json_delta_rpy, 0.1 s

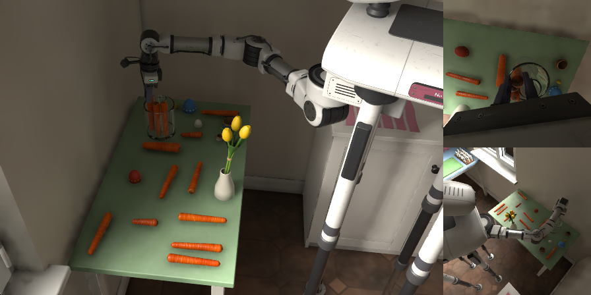R 885 -28 193, 8 7 -99, 67 -75 0, 24. Base. Camera 60 1077 1161, 32 -68 -67, -89 -45 3

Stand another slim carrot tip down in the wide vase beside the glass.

{"arm": {"position": {"x": 0.1, "y": 0.0, "z": -2.7}, "grip": 0.17}}
